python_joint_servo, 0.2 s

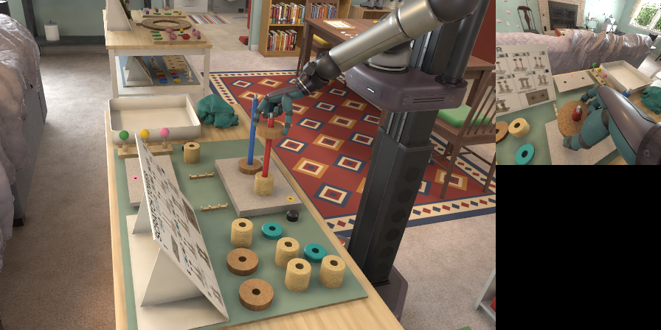R joints -71 65 -59 137 -21 -37 122, 454 72 264, 32 34 -88, 74 -67 0, 52, tips 15 0 124, 15 90 125, 6 45 63, -10 43 56, -22 42 51. Torso joints 858. Base. Camera 881 1063 773, -30 -81 -51, -95 31 8
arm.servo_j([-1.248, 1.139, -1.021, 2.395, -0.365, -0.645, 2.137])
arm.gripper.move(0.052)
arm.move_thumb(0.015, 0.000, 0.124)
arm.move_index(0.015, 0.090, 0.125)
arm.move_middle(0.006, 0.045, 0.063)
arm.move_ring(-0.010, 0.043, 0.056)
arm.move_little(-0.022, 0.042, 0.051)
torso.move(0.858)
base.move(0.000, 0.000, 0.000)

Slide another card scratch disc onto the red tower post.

arm.servo_j([-1.228, 1.376, -0.896, 2.322, -0.181, -0.733, 2.174])
arm.gripper.move(0.037)
arm.move_thumb(0.015, 0.014, 0.126)
arm.move_index(0.015, 0.077, 0.126)
arm.move_ring(-0.011, 0.042, 0.056)
arm.move_little(-0.021, 0.041, 0.052)
